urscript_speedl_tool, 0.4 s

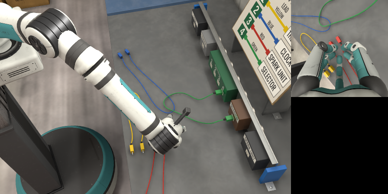R 21 937 544, 9 82 57, -13 57 -81, 25, tips 0 -20 146, 19 -6 146, 12 16 147, -12 17 147, -19 -6 146. Base. Camera 1016, -6 80 60, 100 7 0

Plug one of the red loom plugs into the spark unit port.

speedl(in_tool([0.002, 0.022, 0.028, 0.00, 0.00, 0.00]), a=5)
rq_move(215)
set_thumb([0.000, 0.000, 0.000])
set_index([0.000, 0.000, 0.000])
set_middle([0.000, 0.000, 0.000])
set_ring([0.000, 0.000, 0.000])
set_little([0.000, 0.000, 0.000])
set_base([0.000, 0.000, 0.000])
